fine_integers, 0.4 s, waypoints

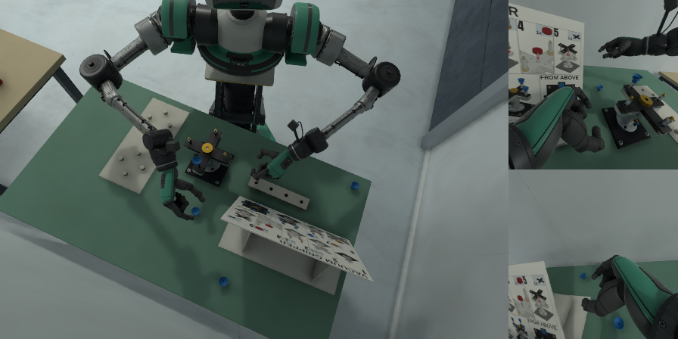R 642 -83 189, 32 76 -56, 92 -39 -1, 27, tips 15 17 125, 15 76 125, 6 43 74, -10 40 66, -21 39 60. L 459 81 126, -24 -73 -64, -95 32 0, 24, tips 16 -20 107, 17 -74 107, 7 -44 74, -9 -40 66, -21 -39 59. Base. Camera 839 39 1004, -38 5 -92, -6 100 8
64191,-8336,18874,-20018,-13113,-10469,2737,1529,1749,12455,1501,7640,12530,642,4331,7438,-994,4010,6644,-2095,3891,5957,45922,8125,12566,13739,-19133,6408,2399,1614,-1979,10659,1656,-7376,10723,653,-4381,7391,-948,-3998,6606,-2099,-3920,5941,0,0,0

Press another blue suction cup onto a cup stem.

71326,-5528,15874,-20116,-13062,-10541,2749,1498,1675,12454,1504,7641,12528,643,4333,7449,-1005,3989,6592,-2060,3895,5974,45936,8125,12579,13774,-19100,6435,2461,1682,-1902,10627,1655,-7380,10718,655,-4393,7275,-953,-4034,6523,-2079,-3920,5954,-52,75,-7
